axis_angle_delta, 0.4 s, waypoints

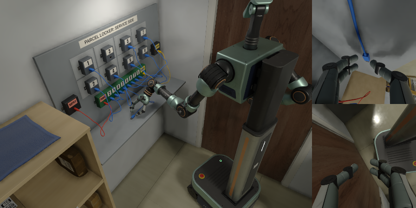R 0 -260 695, -28 -12 -95, 16 97 -17, 27, tips 0 -23 145, 12 22 147, -12 21 146. L 553 425 854, 6 72 -70, -95 -18 -27, 27, tips 0 23 145, 12 -22 147, -12 -21 146. Base. Camera -489 983 1849, 64 -45 -62, -61 -79 -5

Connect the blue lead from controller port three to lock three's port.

right position: 0.0 0.0 0.0; rotation: 0.15 -0.99 -0.06 0.1; gripper: 2.7; thumb: 0.0 0.0 0.0; index: 0.0 0.0 0.0; middle: 0.0 0.0 0.0
left position: -0.2 1.0 -0.5; rotation: 0.02 -0.01 1.00 3.7; gripper: 2.8; thumb: 0.0 0.0 0.0; index: 0.0 0.0 0.0; middle: 0.0 0.0 0.0
base: 0.0 0.0 0.0
